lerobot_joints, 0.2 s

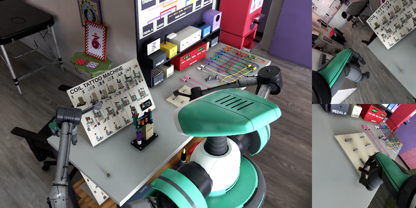R joints -11 102 -3 127 50 -77 113, 407 -420 925, 4 2 -100, 48 -88 0, 2, tips 18 34 106, 18 58 108, 7 44 65, -10 41 57, -22 41 52. L joints 113 70 -75 112 88 -86 33, 472 258 1199, -1 0 -100, -98 18 1, 17, tips 15 -25 124, 15 -69 126, 7 -44 74, -10 -40 66, -21 -39 59. Torso joints 275. Base. Camera -223 566 1950, 51 -56 -65, -74 -67 0
{"right_j1.pos": -10.9, "right_j2.pos": 101.8, "right_j3.pos": -2.5, "right_j4.pos": 127.0, "right_j5.pos": 49.9, "right_j6.pos": -76.6, "right_j7.pos": 113.1, "right_grip.pos": 2, "right_thumb_x.pos": 17.9, "right_thumb_y.pos": 34.5, "right_thumb_z.pos": 105.7, "right_index_x.pos": 18.5, "right_index_y.pos": 57.7, "right_index_z.pos": 107.5, "right_middle_x.pos": 6.5, "right_middle_y.pos": 44.5, "right_middle_z.pos": 64.5, "right_ring_x.pos": -9.6, "right_ring_y.pos": 41.5, "right_ring_z.pos": 57.5, "right_little_x.pos": -21.7, "right_little_y.pos": 41.0, "right_little_z.pos": 52.2, "left_j1.pos": 113.2, "left_j2.pos": 69.7, "left_j3.pos": -75.4, "left_j4.pos": 111.9, "left_j5.pos": 87.7, "left_j6.pos": -85.9, "left_j7.pos": 32.9, "left_grip.pos": 18, "left_thumb_x.pos": 14.7, "left_thumb_y.pos": -24.6, "left_thumb_z.pos": 124.2, "left_index_x.pos": 15.4, "left_index_y.pos": -68.9, "left_index_z.pos": 125.7, "left_middle_x.pos": 6.5, "left_middle_y.pos": -44.0, "left_middle_z.pos": 74.0, "left_ring_x.pos": -9.9, "left_ring_y.pos": -40.3, "left_ring_z.pos": 65.9, "left_little_x.pos": -21.2, "left_little_y.pos": -39.3, "left_little_z.pos": 59.1, "t1.pos": 274.8, "forward.pos": 0.0, "left.pos": 0.0, "turn_left.pos": 0.0}

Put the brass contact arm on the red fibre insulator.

{"right_j1.pos": -7.8, "right_j2.pos": 102.7, "right_j3.pos": -6.2, "right_j4.pos": 127.5, "right_j5.pos": 48.4, "right_j6.pos": -70.2, "right_j7.pos": 106.4, "right_grip.pos": 0, "right_thumb_x.pos": 18.1, "right_thumb_y.pos": 36.6, "right_thumb_z.pos": 104.5, "right_index_x.pos": 18.8, "right_index_y.pos": 55.3, "right_index_z.pos": 106.6, "right_middle_x.pos": 6.5, "right_middle_y.pos": 44.5, "right_middle_z.pos": 64.5, "right_ring_x.pos": -9.7, "right_ring_y.pos": 40.9, "right_ring_z.pos": 58.0, "right_little_x.pos": -21.4, "right_little_y.pos": 41.0, "right_little_z.pos": 52.2, "left_j1.pos": 113.3, "left_j2.pos": 69.7, "left_j3.pos": -75.4, "left_j4.pos": 111.9, "left_j5.pos": 87.7, "left_j6.pos": -86.0, "left_j7.pos": 32.9, "left_grip.pos": 18, "left_thumb_x.pos": 14.9, "left_thumb_y.pos": -25.3, "left_thumb_z.pos": 124.1, "left_index_x.pos": 15.3, "left_index_y.pos": -68.5, "left_index_z.pos": 125.7, "left_middle_x.pos": 6.5, "left_middle_y.pos": -44.0, "left_middle_z.pos": 74.0, "left_ring_x.pos": -10.0, "left_ring_y.pos": -40.5, "left_ring_z.pos": 65.6, "left_little_x.pos": -21.0, "left_little_y.pos": -39.3, "left_little_z.pos": 59.2, "t1.pos": 274.9, "forward.pos": 0.1, "left.pos": 0.0, "turn_left.pos": 0.0}
